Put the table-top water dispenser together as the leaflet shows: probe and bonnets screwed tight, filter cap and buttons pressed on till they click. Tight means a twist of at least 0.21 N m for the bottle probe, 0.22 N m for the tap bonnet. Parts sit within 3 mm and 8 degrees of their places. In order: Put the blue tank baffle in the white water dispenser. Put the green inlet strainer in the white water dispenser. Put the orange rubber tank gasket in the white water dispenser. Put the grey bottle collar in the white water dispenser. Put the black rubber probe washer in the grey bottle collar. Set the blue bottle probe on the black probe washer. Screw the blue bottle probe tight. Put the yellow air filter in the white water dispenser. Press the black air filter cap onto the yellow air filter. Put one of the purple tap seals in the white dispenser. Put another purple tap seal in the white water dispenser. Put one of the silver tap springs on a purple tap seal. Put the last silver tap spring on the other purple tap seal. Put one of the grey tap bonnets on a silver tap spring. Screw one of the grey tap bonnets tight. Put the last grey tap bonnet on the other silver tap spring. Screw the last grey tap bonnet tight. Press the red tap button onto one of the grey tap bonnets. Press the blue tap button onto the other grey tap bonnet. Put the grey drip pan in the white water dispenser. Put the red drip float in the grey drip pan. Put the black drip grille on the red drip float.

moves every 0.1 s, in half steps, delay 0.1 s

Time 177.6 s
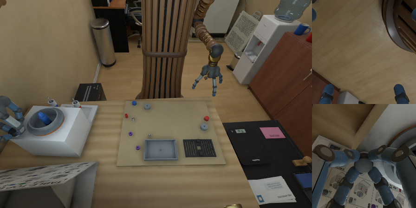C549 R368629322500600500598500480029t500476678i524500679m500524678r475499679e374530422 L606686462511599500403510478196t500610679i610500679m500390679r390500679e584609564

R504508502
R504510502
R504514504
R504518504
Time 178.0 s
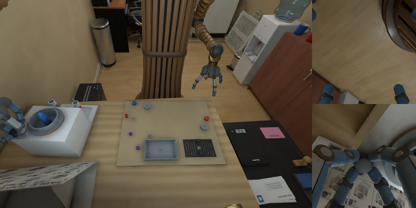C549 R368630322500600500598500480029t500476678i523500678m499524678r475499679e374531422 L606686462511599500403510478196t500610679i610500679m500390679r390500679e584609564

R502498500i485499493m501484492r520501490
Ri483500492
hold
hold
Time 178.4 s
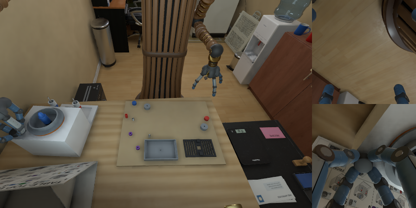C549 R367630321500600500598500480029t500476679i523500678m499524678r475499679e375532422 L606686462511599500403510478196t500610679i610500679m500390679r390500679e584610564

R504500502
Ri481500490r518501491
R504500502
R504502502
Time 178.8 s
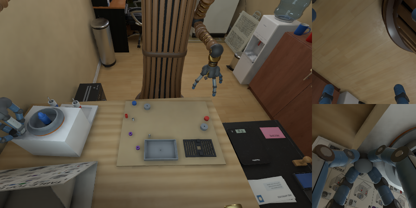C549 R367630322500600500598500480029t500475679i523500678m499524678r474499679e374532422 L606686462511599500403510478196t500610679i610500679m500390679r390500679e584609564

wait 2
R504500502
hold
R502498504
R504496502
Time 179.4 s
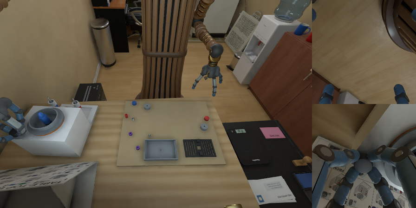C549 R368630322500600500598500480029t500476679i523500678m499524678r474499679e374532422 L606686462511599500403510478196t500610679i610500679m500390679r390500679e584609564

R506498502
R506500502
R504502502
hold
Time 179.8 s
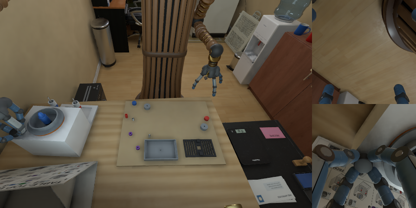C549 R368630322500600500598500480029t500476679i523499678m499524678r474499679e374531422 L606686462511599500403510478196t500610679i610500679m500390679r390500679e584609564

R504502502
R504504502
R504504502
R504506502
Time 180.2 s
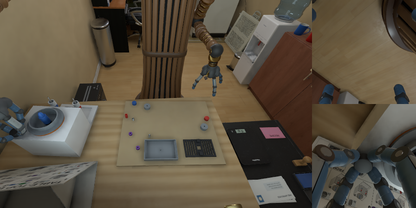C549 R368630322500600500598500480029t500476679i522499678m499524678r474499679e374532422 L606686462511599500403510478196t500610679i610500679m500390679r390500679e584609564

R502506502
R502504502500500500500i482501490m500483491r519500490
hold
R502506502502500500500
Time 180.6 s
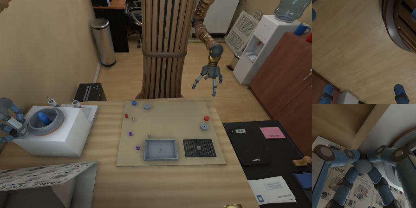C549 R368631322500600500598500480029t500476678i522500678m499524678r474499679e374532422 L606686462511599500403510478196t500610679i610500679m500390679r390500679e584609564

hold
R502508502
R502508502502498500500
R502510502
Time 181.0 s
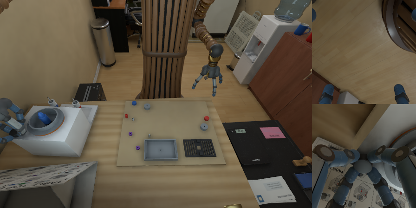C549 R368631322500600501598500480029t500476678i522500677m498524678r473499679e375532421 L606686462511599500403510478196t500610679i610500679m500390679r390500679e584609564

R502510502502500500500
R500506502
R500506504i481499491r518502492
R500508504498498500500
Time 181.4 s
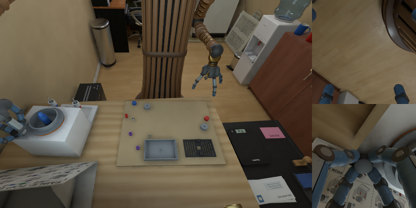C549 R368632322500600503598500481029t500476678i523501678m498524678r475498678e376533420 L606686462511599500403510478196t500610679i610500679m500390679r390500679e584609564

hold
R500510504498500502500
R500510504496500502500
R500510504494502502500
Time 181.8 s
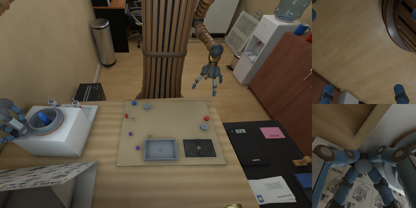C549 R368632322499600501598501482029t500476678i523501679m499524678r475499678e375533421 L606686462511599500403510478196t500610679i610500679m500390679r390500679e584609564

R502498500502500500500i480498489m501483491r517502492
hold
hold
hold
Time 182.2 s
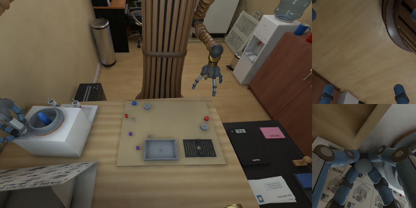C549 R368632322499600501598501482029t500476678i523500679m499524678r475499678e375533422 L605686462511599500403510478196t500610679i610500679m500390679r390500679e584610564

hold
R502496502
hold
hold
hold
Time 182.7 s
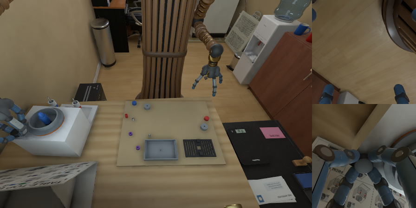C549 R368632322499600501598501482029t500476678i523500679m499524678r475499679e375533422 L606686462511599500403510478196t500610679i610500679m500390679r390500679e584609564

Rt501508496i484498492m501487494r512502495
R502498502t500503498i494499497m500495498r504501498
R502498500t500499500i501500500m500501500r499500500
R502500500t500499500i501500500m500501500r499500500
Rt500498500i501500500m500502500r498500500
Rt500498500i502500500m500502500r498500500
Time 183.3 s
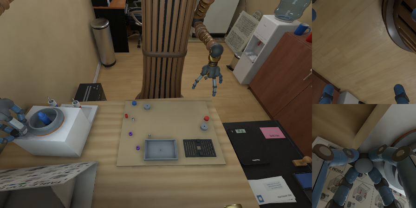C549 R368632322499600501598501482033t500473679i525500679m499526678r473499679e375533422 L606686462511599500403510478196t500610679i610500679m500390679r390500679e584609564

Rt500496500i504500500m500504500r496500500
Rt500497500m500503500
Ri504500500m500501500
Ri504500500
hold
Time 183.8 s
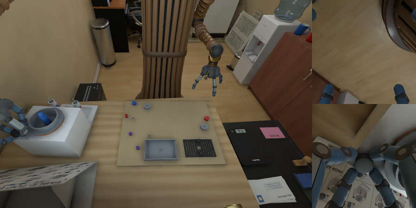C549 R368632322499600501598501482039t500470679i528500678m499528678r470499679e375533421 L606686462511599500403510478196t500610679i610500679m500390679r390500679e584609564

Rt500501500m500501500
Ri500500501
Ri499500501
hold
R502498502i499500500
hold
R502494502i499500500
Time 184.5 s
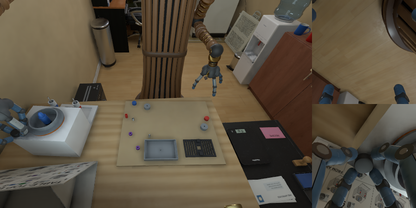C549 R368632322499600501598501482039t500471679i529501679m499529678r469499679e375533421 L606686462511599500403510478196t500610679i610500679m500390679r390500679e584609564

R502478502
R504454502t500499500i501500500
R516432507500502500500i502500500r500501500
R532420509500504500500t500503500i497499500m501499501r503501500e490452512
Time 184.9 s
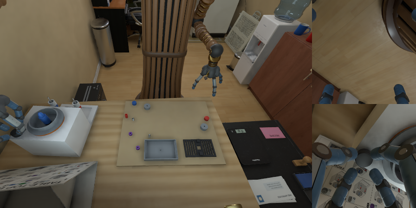C549 R368625322499600501598501482039t500470679i529501679m499529678r469499679e374530422 L606686462511599500403510478196t500610679i610500679m500390679r390500679e584609564

R557428514500506500500t500504500m501497501r505501500e491450514
R583448521500506500500t500502499i496500498m501498499r504501498e494458510
R597472524500508498500t500510495i485500493m501486493r515500493e496474508
R601492526502508498500t500502499i496500498m500496498r504500498e500490502
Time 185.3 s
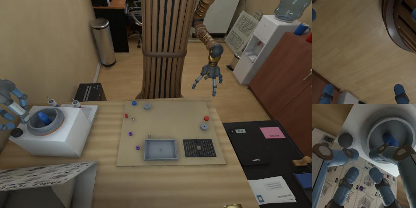C549 R383612325498600500597502477034t500473678i525500678m500527678r474500678e371519426 L606686462511599500403510478196t500610679i610500679m500390679r390500679e584610564

R603508524502508498500t500507497i490500496m500490496r510500496e506496490
R603516524500508498500t500508496i488500494m500487494r513500494e509500486
R603522524500508498500t500510495i486500493m500486493r514500493e511504484
R601528526500508498500t500493504i511500505m500509505r490500505e513512480
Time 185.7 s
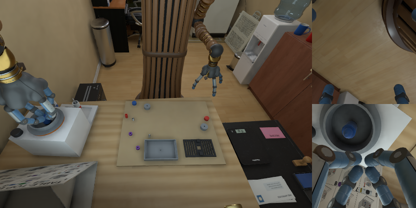C549 R405614330499600500596501471011t500483674i512500672m500513672r487500672e372517426 L606686462511599500403510478196t500610679i610500679m500390679r390500679e584609564

R601532524500508498500e517516475
R599536524500508498500e519518473
R595538524500506498500
R593542524500506498500i502500501r498500501
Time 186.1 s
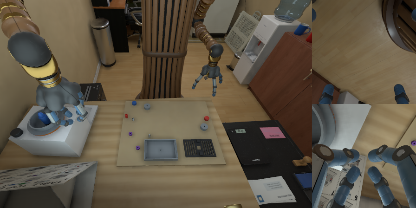C549 R427622335499600500594501465030t500475678i525500678m500524678r476500678e375519421 L606686462511599500403510478196t500610679i610500679m500390679r390500679e584610564

R595546524500508500500e530528461
R593548522500508500500e536526459
R591550522500508498500e533534465
R589554522500508498500e535540465 Le500500498
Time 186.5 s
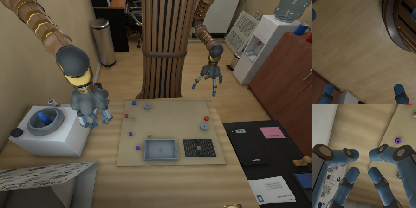C549 R447633340499600500591500459031t500474679i526500679m500525678r474500679e382525413 L606686462511599500403510478196t500610679i610500679m500390679r390500679e584610564

R585558521498508500500e539540464
R581562521500508500500e541546466
R573560517500506500500
R561564514498504500500
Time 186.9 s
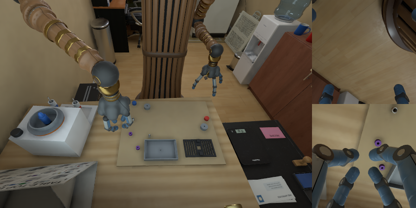C549 R466647344500600500589500454031t500474679i526500679m500525678r474500679e390534405 L606686462511599500403510478196t500610679i610500679m500390679r390500679e584610565

R542558512
R524542509
R510522504
hold
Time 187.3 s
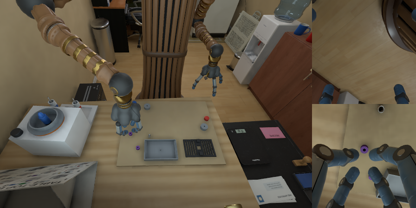C549 R474658346500600500588500453031t500474679i526500679m500525678r474500679e397544401 L606686462511599500403510478196t500610679i610500679m500390679r390500679e584609565

hold
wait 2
R500498502
R498498502
hold
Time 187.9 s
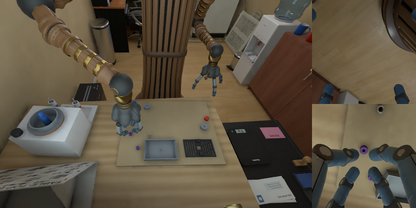C549 R474659346500600499588500453031t500474679i526500679m500525678r474500679e397545401 L606686462511599500403510478196t500610679i610500679m500390679r390500679e584609565

hold
hold
R502514502e506504496
R502530502e510516496
R502542502e512528498
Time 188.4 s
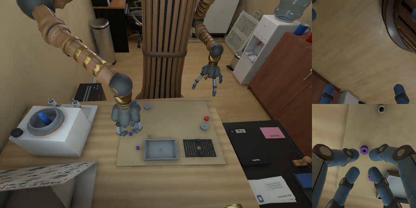C549 R473660346500600499588500453031t500474679i526500679m500525678r474500679e397545401 L606686462511599500403510478196t500610679i610500679m500390679r390500679e584609565

R502548502e512534500
R500544502e512528498
R500532502500500500500e510520498
R500514502
